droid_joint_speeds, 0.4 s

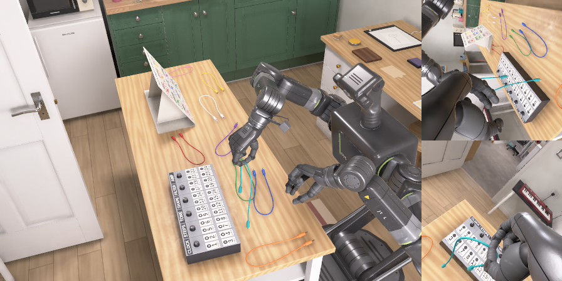R joints 134 12 -86 78 89 -86 57, 539 31 328, 0 0 -100, 98 18 0, 0, tips 18 41 106, 20 49 106, 7 45 63, -10 43 56, -22 42 51. L joints 113 65 -58 112 115 -74 -55, 455 207 327, 66 -9 -75, 13 99 0, 24, tips 15 -27 124, 24 -66 125, 6 -66 126, -10 -40 66, -22 -39 60. Torso joints 175. Base. Camera 887 928 1213, -20 -75 -63, -95 31 -6

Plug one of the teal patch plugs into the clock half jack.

[-0.03, 0.02, -0.01, 0.05, -0.02, 0.02, 0.03, 1.00, 0.000, 0.000, 0.000, 0.000, 0.000, 0.000, 0.000, 0.000, 0.000, 0.000, 0.000, 0.000, 0.000, 0.000, 0.000, -0.39, 0.08, -0.16, 0.39, -0.25, 0.55, -0.10, 0.74, 0.000, 0.000, 0.000, 0.000, 0.000, 0.000, 0.000, 0.000, 0.000, 0.000, 0.000, 0.000, 0.000, 0.000, 0.000, 0.000, 0.000, 0.000, 0.000]
